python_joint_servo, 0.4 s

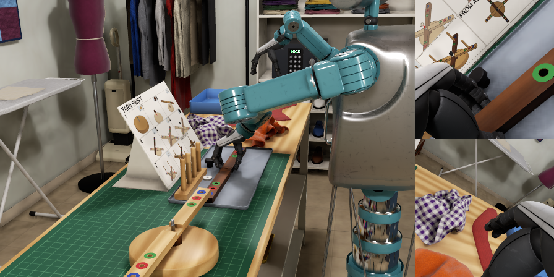R joints 57 50 -22 116 47 -107 42, 504 -335 276, 0 0 -100, 98 -20 0, 96, tips 15 -12 123, 21 106 124, 4 106 125. L joints 79 14 -105 94 34 -81 106, 496 29 18, 0 -1 -100, -98 -21 0, 31, tips 15 -22 124, 21 -68 125, 4 -68 124. Torso joints 321. Base. Camera -201 1489 624, 45 -84 -30, -89 -46 -3
right.servo_j([0.994, 0.875, -0.380, 2.023, 0.827, -1.864, 0.738])
right.gripper.move(0.096)
right.move_thumb(0.015, -0.012, 0.123)
right.move_index(0.021, 0.106, 0.124)
right.move_middle(0.004, 0.106, 0.125)
left.servo_j([1.379, 0.239, -1.827, 1.647, 0.585, -1.412, 1.858])
left.gripper.move(0.031)
left.move_thumb(0.015, -0.022, 0.124)
left.move_index(0.021, -0.068, 0.125)
left.move_middle(0.004, -0.068, 0.124)
torso.move(0.321)
base.move(0.000, 0.000, 0.000)

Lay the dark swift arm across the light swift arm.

right.servo_j([0.994, 0.876, -0.379, 2.025, 0.828, -1.865, 0.739])
left.servo_j([1.396, 0.246, -1.815, 1.676, 0.595, -1.440, 1.854])
left.gripper.move(0.016)
left.move_thumb(0.018, -0.052, 0.114)
left.move_index(0.020, -0.048, 0.119)
left.move_middle(0.004, -0.059, 0.122)
